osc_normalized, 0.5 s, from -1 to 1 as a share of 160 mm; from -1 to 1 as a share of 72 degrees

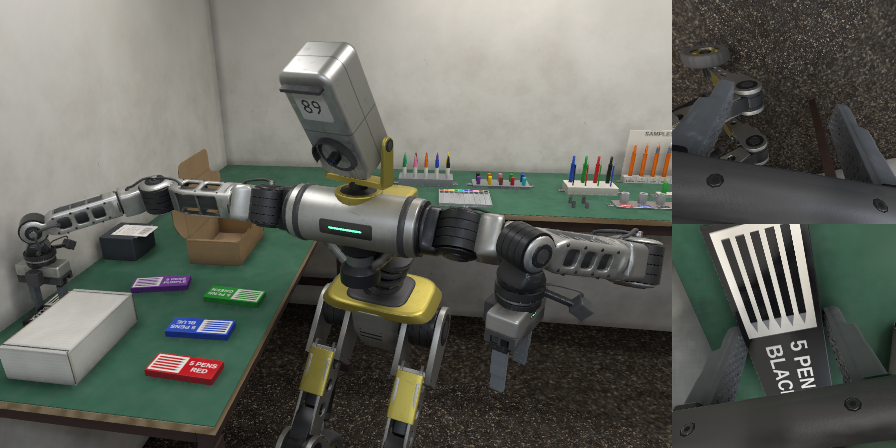R 307 -717 778, 1 -4 -100, -31 95 -4, 59. L 288 360 913, 0 0 -100, 97 -26 0, 74. Base. Camera 984 409 1432, -83 -41 -38, -43 90 -3

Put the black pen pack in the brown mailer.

[0.007, 0.036, 0.389, 0.000, 0.001, 0.004, 0.03, 0.000, 0.000, 0.000, 0.000, 0.000, 0.000, -0.35, 0.000, 0.000, 0.000]
